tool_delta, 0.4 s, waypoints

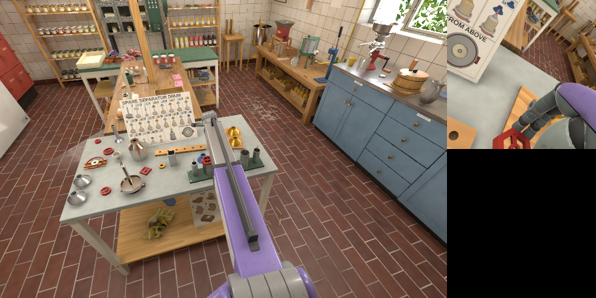R -80 728 920, 0 100 0, 1 0 100, 37, tips 15 19 122, 23 71 123, 6 71 123, -8 29 64, -17 31 57. Base. Camera 833, 0 67 74, 100 0 0

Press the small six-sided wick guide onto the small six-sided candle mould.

R373442442501501484486t503531490i499483496m499485494r500500499l501500501 B500500500
